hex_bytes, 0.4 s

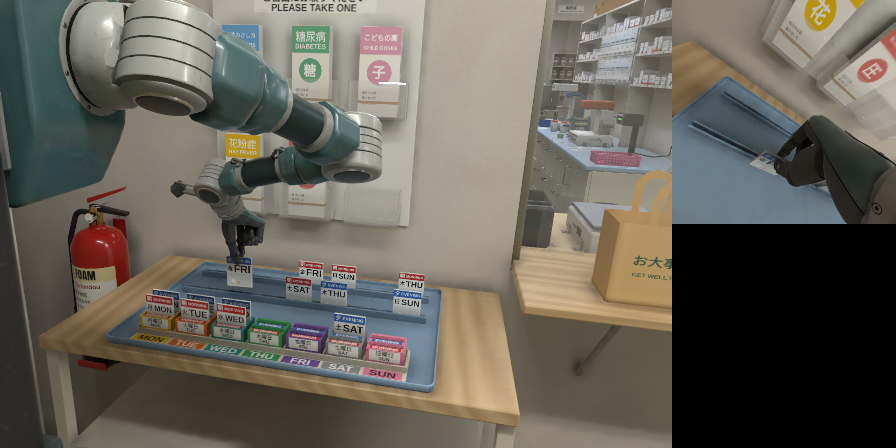R -205 410 1098, 2 100 1, 31 -2 95, 0, tips 15 38 124, 16 53 126, 7 44 67, -10 40 59, -21 39 54. Base. Camera 527, 1 28 96, 100 -3 0

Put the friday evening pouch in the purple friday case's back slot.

3505287447E07247FDFFF8008008008008008008008007E17FB8107E17FC80D7F0800800800
